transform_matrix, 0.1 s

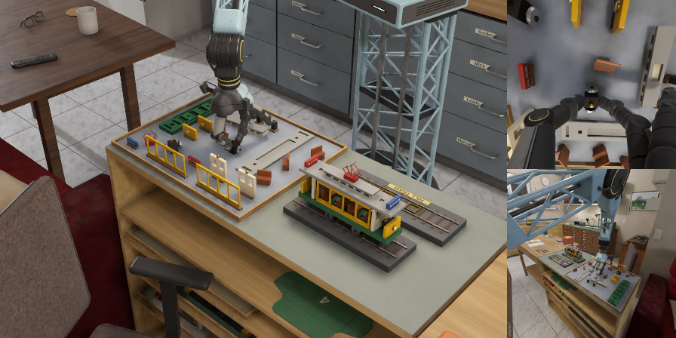R 753 217 906, -4 -1 -100, -96 -27 4, 21, tips 0 -24 175, 30 120 161, 0 21 177, -30 121 160. Camera 1609 1631 1957, -45 -69 -57, -83 56 -2
matrix: 0.269 -0.962 -0.039 0.753 -0.963 -0.269 -0.014 0.217 0.003 0.041 -0.999 0.906; gripper: 0.021; thumb: 0.000 -0.024 0.175; index: 0.030 0.120 0.161; middle: 0.000 0.021 0.177; ring: -0.030 0.121 0.160

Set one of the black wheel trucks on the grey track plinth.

gripper: 0.006; thumb: 0.000 -0.010 0.171; index: 0.030 0.112 0.167; middle: 0.000 0.000 0.170; ring: -0.030 0.113 0.166
